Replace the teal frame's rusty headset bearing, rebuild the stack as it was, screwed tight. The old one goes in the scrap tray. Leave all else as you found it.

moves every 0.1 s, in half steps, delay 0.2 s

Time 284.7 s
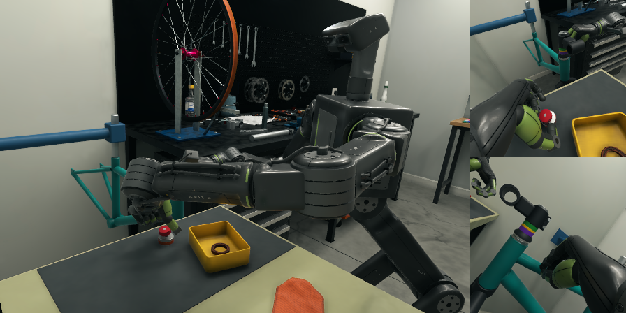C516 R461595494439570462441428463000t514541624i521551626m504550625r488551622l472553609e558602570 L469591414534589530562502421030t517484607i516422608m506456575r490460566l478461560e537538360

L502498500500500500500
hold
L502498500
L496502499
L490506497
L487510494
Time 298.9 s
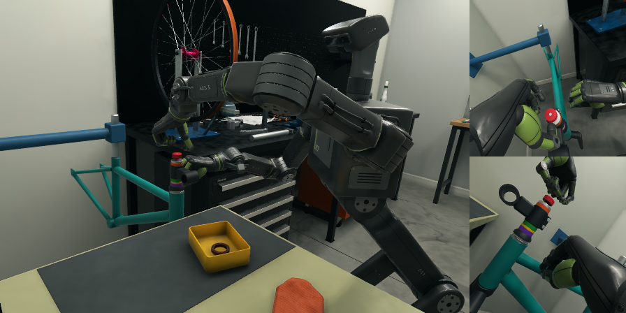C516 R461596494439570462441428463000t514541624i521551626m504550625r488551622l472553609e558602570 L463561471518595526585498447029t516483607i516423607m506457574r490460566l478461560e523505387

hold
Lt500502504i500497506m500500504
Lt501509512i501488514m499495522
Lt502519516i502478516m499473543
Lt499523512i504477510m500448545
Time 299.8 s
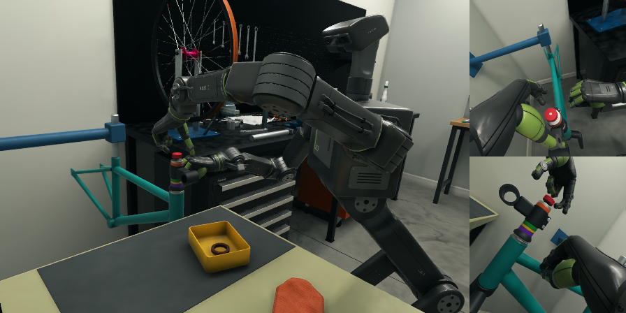C516 R461596494439570462441428463000t514541624i521551626m504550625r488551622l472553609e558602570 L463561471518595526585498447089t516508624i520396624m505411626r490460566l478461560e523505387

L502498500498500502500t499494501i501508501m500506500
L502500500491500507500t500486501i500512501m500511499
L504502503484500512500t500485501i500513501m500511500
L505504507477500517500t500488500i500511500m500512500
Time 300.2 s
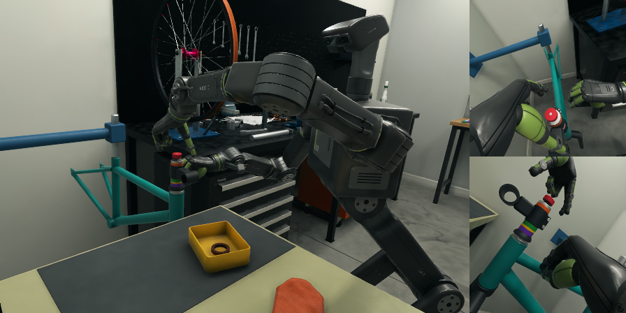C516 R461596494439570462441428463000t514541624i521551626m504550625r488551622l472553609e558602570 L462562471517596524585498447095t515509624i523399625m506399626r490460566l478461560e523503388

L505506507473500518500t500488500i500512500m500512500
L503506505475500517500t500487500i500511500m500512500
L502504502480496515500t500487500i500511500m500512500
L502502500487474508500t499500500i501500500m500501500
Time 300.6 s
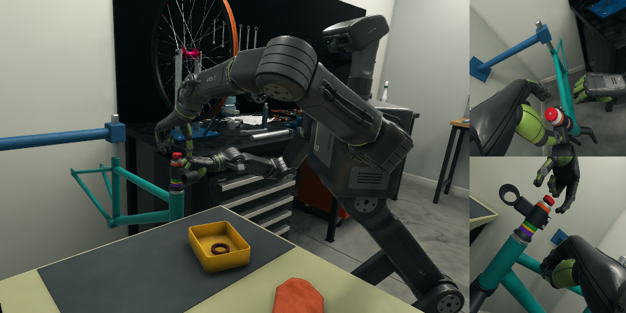C516 R461596494439570462441428463000t514541624i521551626m504550625r488551622l472553609e558602570 L463563472505600508585500447062t515491624i523415626m506414625r490460566l478461560e524495395

L504500501496448501500t500495499i500503499m500503499r500500499l501500499e509462552
L504498501500422500500t500498500i500505500m500505500r501500500l501500500e497482552
L502498500500406500500i500505500m500505500e477514549
L500498500500396500500t500497500i500504500m500504500e462538553
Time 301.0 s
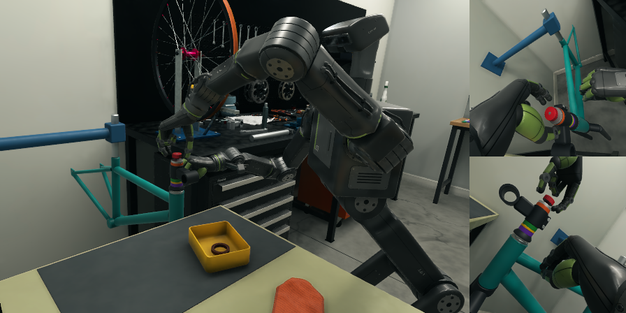C516 R461595494439570462441428463000t514541624i521551626m504550625r488551622l472553609e558602570 L463564472500600500596500471048t515484624i524421625m506421625r490460566l479461559e525488405

L500498498502392500500t500493499i500503499m500502499r499500499
L502498498502392500500t500498500i500502500m500502500r499500500
L504498501500392500500t500495500i500503500m500503500r499500499l500500499e475536589
L504498503500392500500t500502501i500500501m500500501r500500501l500501500e461574575
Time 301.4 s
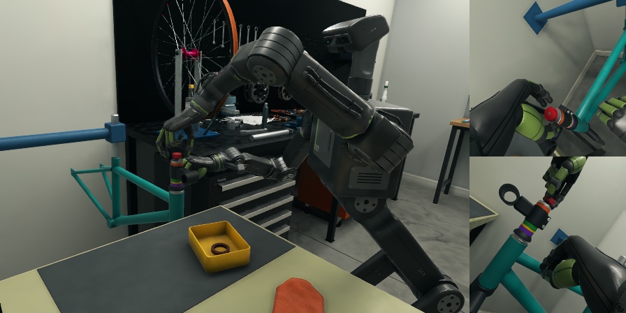C516 R461596494439570462441428463000t514541624i521551626m504550625r488551622l472553609e558602570 L462564472500600500589500546037t515478624i524427625m506426625r490460566l479461560e520493420

L504500501502394498500t500502500e458598567
L503502496502402498500i500499500m500499500l500500501e473588565
L505504495500416498500e496546572
L507500497500448498500
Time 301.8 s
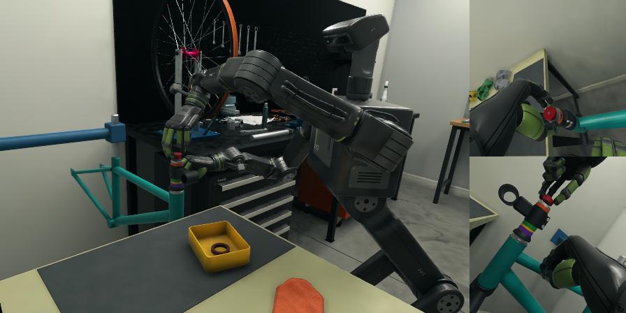C516 R461596495439570462441428463000t514541624i521551626m504550625r488551622l472553609e558602570 L462563472499600500531500595037t515479624i524427626m506427626r490460566l479461560e513510435

hold
hold
L501500496
hold
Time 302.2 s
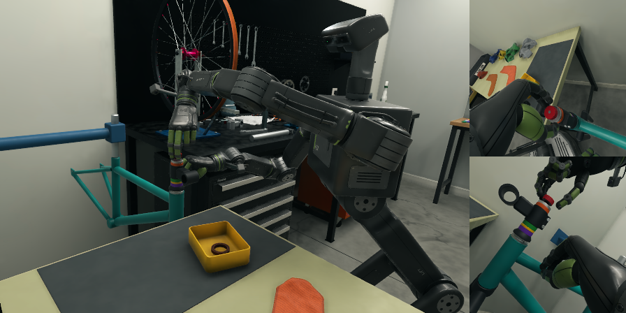C516 R461595495439570462441428463000t514541624i521551626m504550625r488551622l472553609e558602570 L463564472500600500500500600038t515480624i524427625m506427625r490460567l479461560e513512441

Lt500495500i500504500m500504500
Lt500488500i500512500m500512500
Lt500494500i500506500m500506500
L503498496t500494499m500502499r500500499l500500499
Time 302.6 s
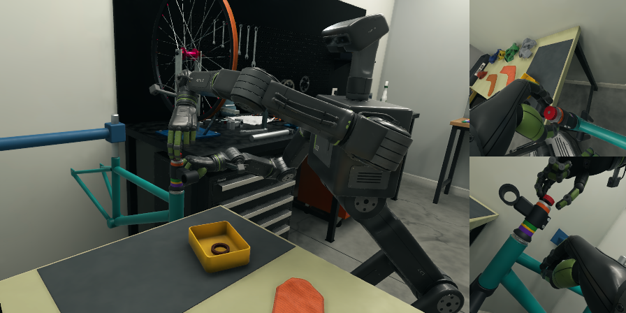C516 R461596495439570462441428463000t514541624i521551626m504550625r488551622l472553609e558602570 L462564472500600500500500600033t515477624i524429625m506429625r490460567l479461560e513512441

Lt501489497i499505498m500504498r500500497l500500497
Lt502480493i499509497m500509496l501500497
L502498498500502500500t502480494i499509497r500500497
L503498496500524500500t502480494i498510497m499510497r500500497l501499497
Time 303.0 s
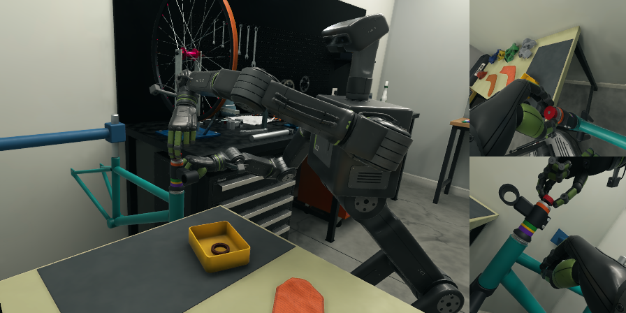C516 R461596495439570462441428463000t514541624i521551626m504550625r488551622l472553609e558602570 L462564472500600500500500600021t515470624i524435625m506434624r490460565l478461558e513512441

L503496496500552500500i498510497r500500497e491496448
L503498494500580500500r500500497
L503498494500602500500r500500497l500500498e493490404
L503498496500610502500t500483494i499508498m501507497l500500498
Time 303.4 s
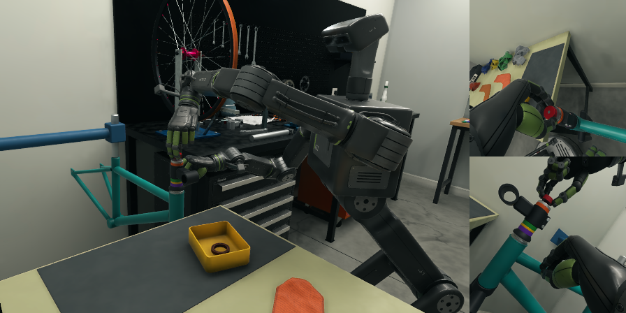C516 R461596495439570462441428463000t514541624i521551626m504550625r488551622l472553609e558602570 L462564472500600500519500598019t516469624i523435625m505436625r490460562l479460555e512511436

L503498496500612500500t499480493i499509498m501508497r500499497l500500498
L503498496500612500500l500499498
L501498496500612500500i499510497
L500498498500612500500r500499499
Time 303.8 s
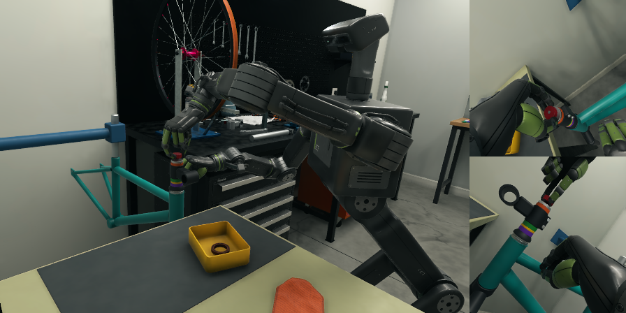C516 R461595494439570462441428463000t514541624i521551626m504550625r488551622l472553609e558602570 L463564472500600500583500556019t517469624i523435625m506436625r490460559l479460553e512509415

L500498498500612500500
L500498498500604500500e516536434
L500498498500596500500i498509497r499499499l500499499
L500496498502590500500
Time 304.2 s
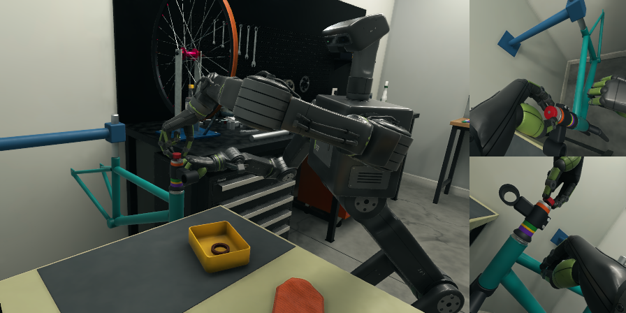C516 R461596494439570462441428463000t514541624i521551626m504550625r488551622l472553609e558602570 L463564472501600499597499477019t516469624i524436625m506436625r490459557l478459552e515515394

L500496498502590500500
L500496498502590500500e488534510
L500496500500592500500
L500496500500596500500t498481493r500499500
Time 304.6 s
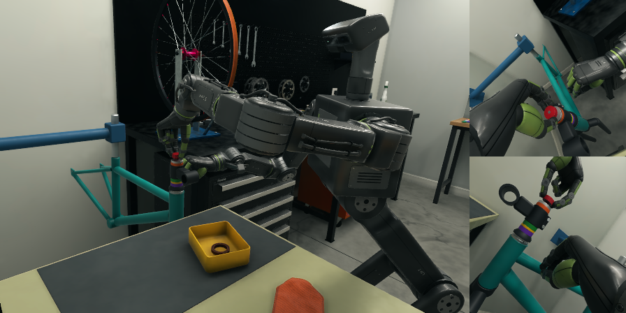C516 R461596494439570462441428463000t514541624i521551626m504550625r488551622l472553609e558602570 L463564471500600499554500416019t516469624i524435625m506436625r490458556l478458551e515525389

L500496500500600500500
L498496500500604500500e469504601
L500496500500600500500
L500496500498588500500
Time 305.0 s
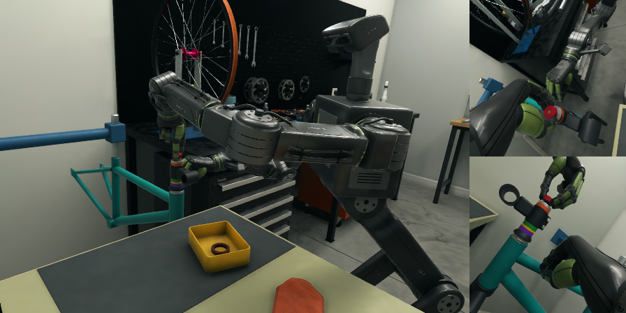C516 R461596494439570462441428463000t514541624i521551626m504550625r488551622l472553609e558602570 L462564471500600500495500400019t516469624i524435625m506435625r490457556l478458551e511530398

L500496500498568500500
L500496500498538500500
hold
hold
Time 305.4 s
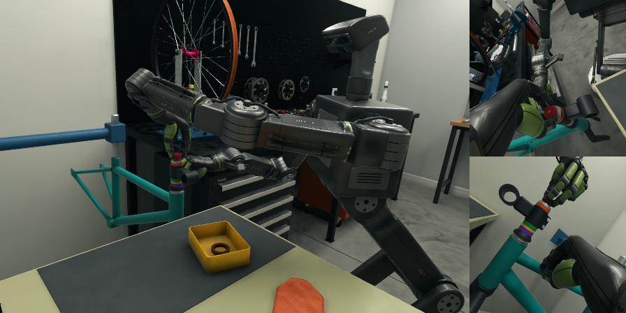C516 R461596495439570462441428463000t514541624i521551626m504550625r488551622l472553609e558602570 L462564471500600501434501425019t516469624i524435625m506435625r490457556l478458551e508528424

Lt497482494m500510496
Lt498488496i499507498m500507497
L502496500t499497499i500502499m500502499
Lt500502500i500498500m500499500
Lt500503500i500496500m500496500
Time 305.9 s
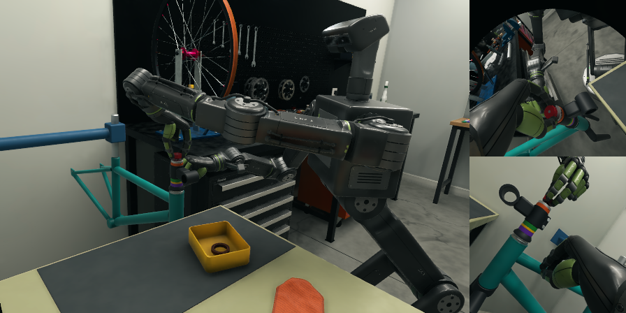C516 R461596494439570462441428463000t514541624i521551626m504550625r488551622l472553609e558602570 L462564471500600500432500427020t516469624i524434625m507435625r490457556l478458551e508528425

Lt500504500i499496500m500496500
L504498499
Lt500503500i499500500r500501502l500501501
Lt499503500l500502504
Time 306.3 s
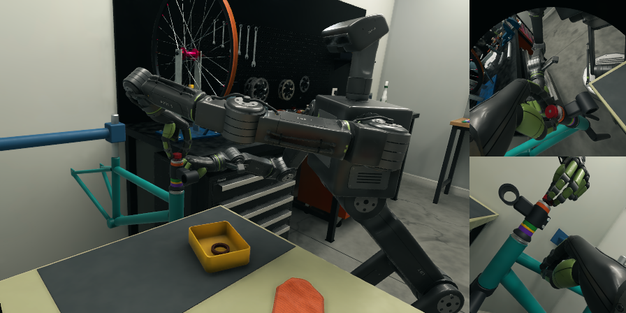C516 R461596495439570462441428463000t514541624i521551626m504550625r488551622l472553609e558602570 L462564472500600500432500427028t516473624i524430625m507430625r490457556l478458551e508527425

L502498498500492500500r500502506l501503504
L502498498500468500500t499502501i501500500r500501504l501501505
L505498497502440500500e504514400
L507498495502416500500r500500502l500500503
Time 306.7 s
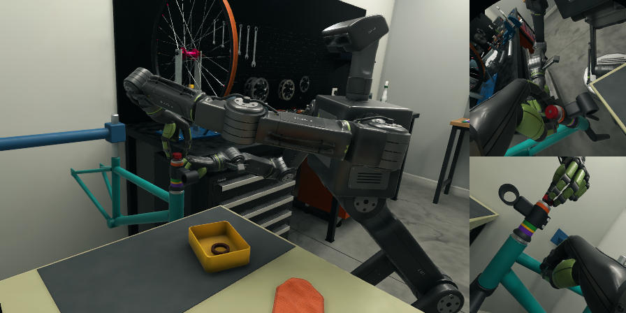C516 R461596495439570462441428463000t514541624i521551626m504550625r488551622l472553609e558602570 L461564472500600499440499420030t515476624i523430625m507430625r490459561l478461555e507528420

L507498497502402500500r500500502
L504498499502400500500r500500502l500500502e528492403
L504496501502402500500r500500502e531468422
L504496501504406501500r500500502l501500501e531452442
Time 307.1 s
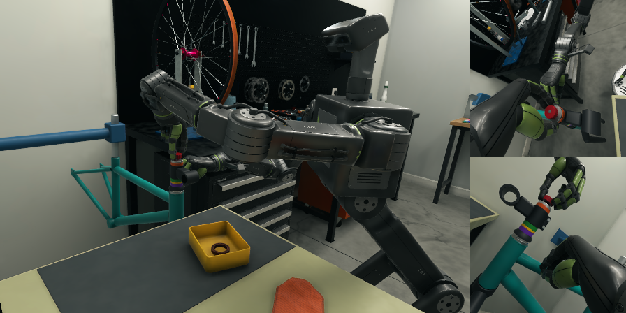C516 R461596494439570462441428463000t514541624i521551626m504550625r488551622l472553609e558602570 L462564471500600499502499400031t515476625i524430625m507430625r490459563l478461558e512529396

L504498501504410501500
L504498501502412500500r500500501
L504498501502412500500
L502498500502414500500
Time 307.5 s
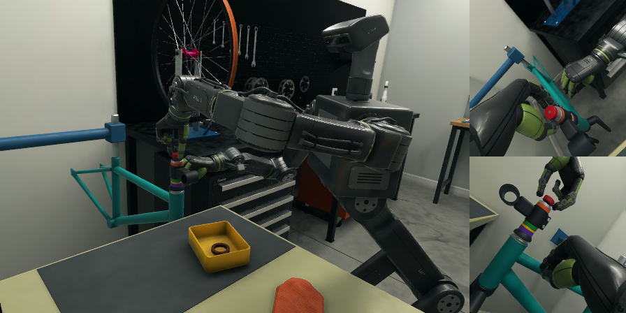C516 R461596494439570462441428463000t514541624i521551626m504550625r488551622l472553609e558602570 L462564471500600500558500418031t515476625i524430625m507430625r490459565l479461559e516521388

L502498500502408498500e489482537
L502498502502396498500
L502498502502388500500
L500496500500386500500
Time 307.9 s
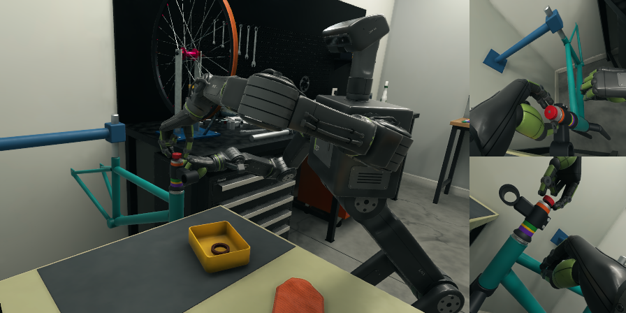C516 R461596494439570462441428463000t514541624i521551626m504550625r488551622l472553609e558602570 L463564471500600501598500482031t515476625i524430625m507430625r490459565l479461559e516512395

L502498500500386500500e483482607
L502498500500386498500e488486611
L502496500500388498500
L502498500500388498500
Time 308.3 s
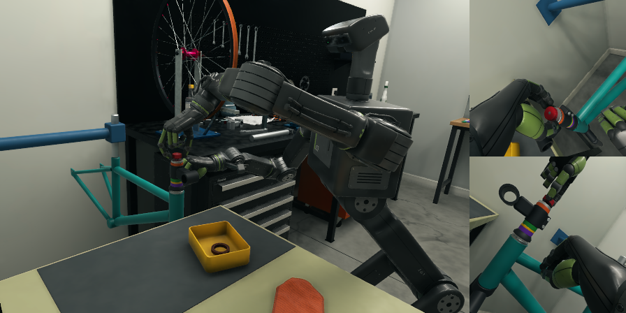C516 R461596495439570462441428463000t514541624i521551626m504550625r488551622l472553609e558602570 L462564472500600501579500561031t515476625i524430625m507430625r490459565l479461559e513508416

L504500501500394498500
L504500499500404500500e507518594
L504500499500432500500e514498573
L502496498500468500500
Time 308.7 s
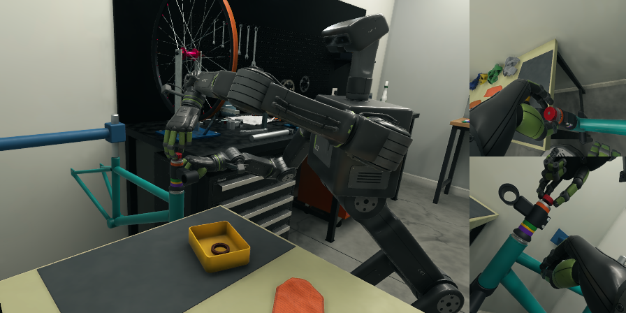C516 R461596495439570462441428463000t514541624i521551626m504550625r488551622l472553609e558602570 L462564472500600500514500599031t515476625i524430625m507430625r490459565l479461559e512512437

hold
hold
hold
hold
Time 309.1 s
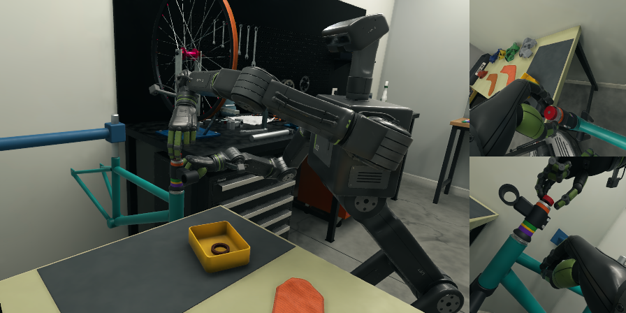C516 R461596494439570462441428463000t514541624i521551626m504550625r488551622l472553609e558602570 L462564472500600500499500600031t515476625i524430625m507430625r490459565l479461559e513512441

Lt500494500i500504500m500505500
hold
Li500504500m500505500
L502496498t500495500i500504500m499500500
Lt499500500i500504500
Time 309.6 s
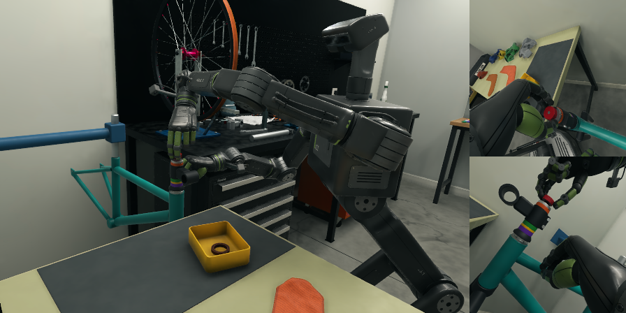C516 R461596495439570462441428463000t514541624i521551626m504550625r488551622l472553609e558602570 L462564472500600500500500600023t515472625i524434625m507434625r490459565l479461559e513512441

Lt500496499i499501500m500502499
Lt501488496i499504498m500507498r500500498l500500498
Lt501486496i499505498r500500497
Lt501485495i499507498m500508497l501500497
Lt501485495r500500497
L503498496500504502500m500508497r500500497l501499498
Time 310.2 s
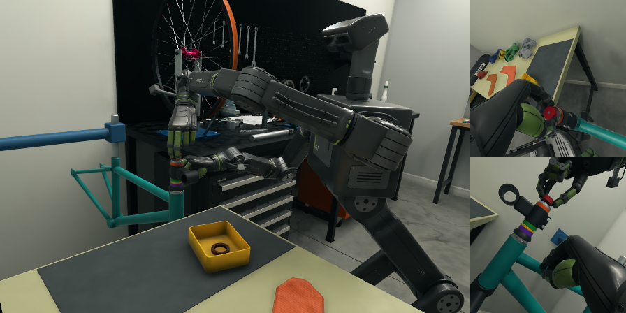C516 R461596495439570462441428463000t514541624i521551626m504550625r488551622l472553609e558602570 L462564472500600500500500600020t515470624i524436625m506434625r490459563l479461557e513512442

L505498497500528500500l500500498e494498471
L505498497500556500500r500500497l500500498e490498444
L503498496500584500500e489496420
L503496496500602500500t500484495i499507498m500508497r500499497l500499498
L503498496500610500500t500481494i499508498m500509497l500499498
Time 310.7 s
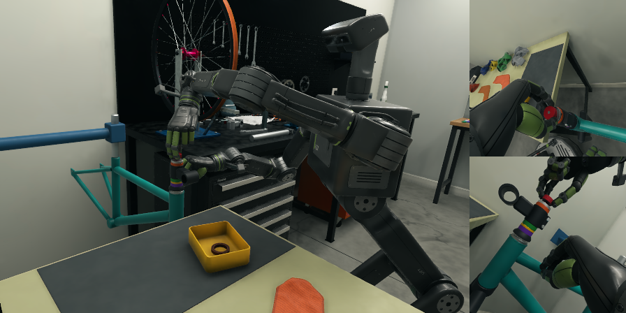C516 R461596495439570462441428463000t514541624i521551626m504550625r488551622l472553609e558602570 L462564472500600500528500596019t516470624i524436625m506435625r490460559l479460554e512511431

L503498496500612500500t500479493i498509497m499510496l500499498
L503498496500612500500t500478492i498510497r500499499
L503498496500612500500l500499499
L503498496500612500500r499499499
